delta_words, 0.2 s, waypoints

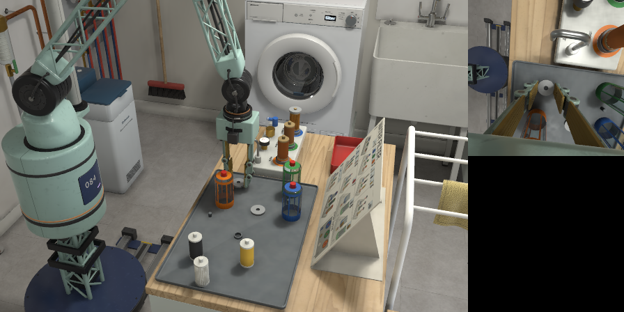R -1 999 1369, 0 100 0, 96 0 -30, 45. Base. Camera 1035, -1 55 83, 100 2 0

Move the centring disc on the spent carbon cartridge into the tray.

R down 6 tipaway 0 close 9 B500499500
